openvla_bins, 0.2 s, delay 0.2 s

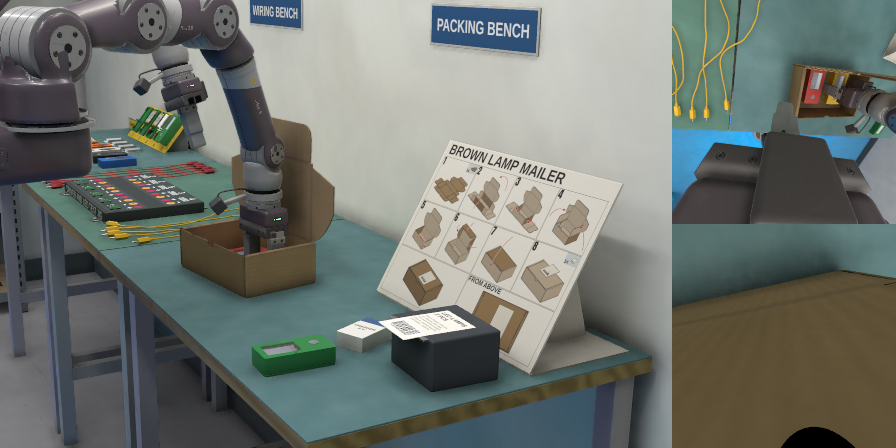R -134 86 1765, -1 97 25, 59 20 -78, 68. L -280 -166 1913, 28 95 12, 53 -4 -85, 0. Base. Camera 546, 0 -97 -25

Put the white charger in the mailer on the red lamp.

131 96 113 127 125 126 183 128 128 128 128 128 128 0 128 128 128
